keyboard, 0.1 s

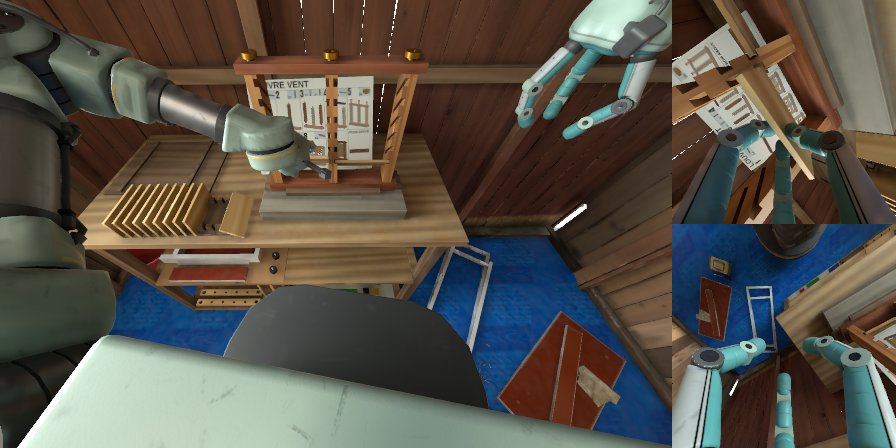R 331 175 337, 1 100 0, -44 1 90, 49, tips 0 -33 147, 28 16 147, -28 16 147. L -97 358 489, 2 66 75, 0 75 -66, 12, tips 0 9 147, 14 -10 147, -13 -10 147. Base. Camera 561, 0 80 61, 100 0 0

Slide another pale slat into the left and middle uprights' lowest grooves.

R> x1 L> f8 w6 x12
